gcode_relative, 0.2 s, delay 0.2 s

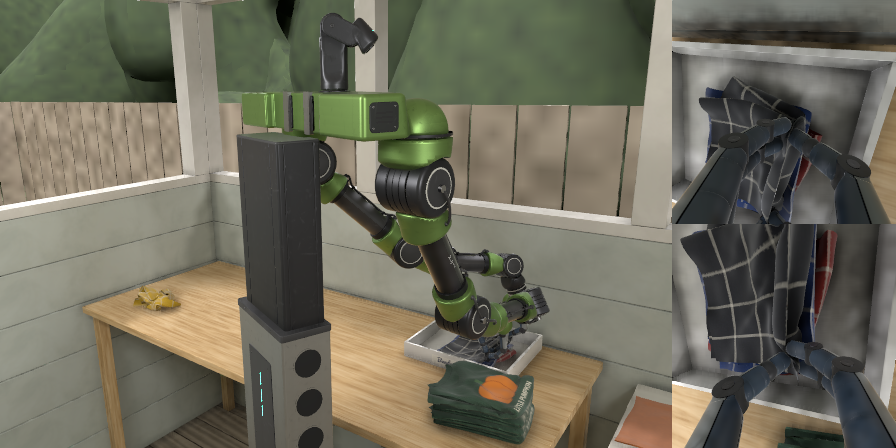R 561 32 866, 1 33 -94, 40 -87 -30, 1, tips 0 -2 144, 12 11 147, -12 22 145. L 690 74 874, 0 34 -94, 40 -86 -31, 0, tips 0 13 145, 12 -1 147, -12 -7 145. Base. Camera -591 -1079 1659, 48 84 -25, 86 -50 -2

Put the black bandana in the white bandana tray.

T1 G91 G1 X0.8 Y-0.5 Z0.3 A0.0 B0.0 C0.0 S0.0
T2 G91 G1 X1.8 Y-4.4 Z-1.5 A0.0 B0.0 C0.0 S0.0
